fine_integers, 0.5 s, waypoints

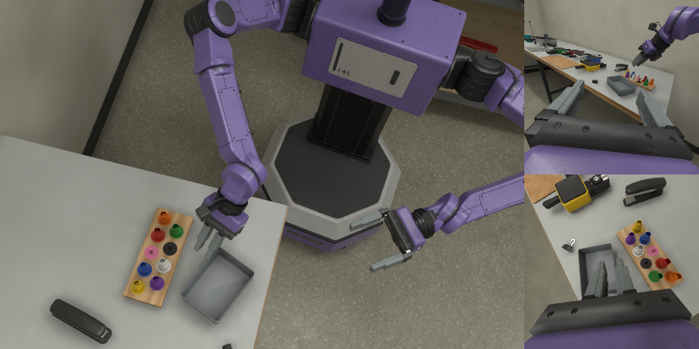R 681 -203 155, 60 -17 -78, -27 -96 0, 19. L 550 125 176, 68 -73 -7, -73 -68 -5, 94. Camera 1102 -16 1530, -42 -9 -90, -35 93 7
68116,-20286,15460,28554,-3997,9996,1895,55004,12518,17582,17981,-8358,17119,9400

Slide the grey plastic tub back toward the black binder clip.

66820,-19867,18711,28352,-4066,10307,9395,55038,12540,17564,17992,-8351,17116,9400
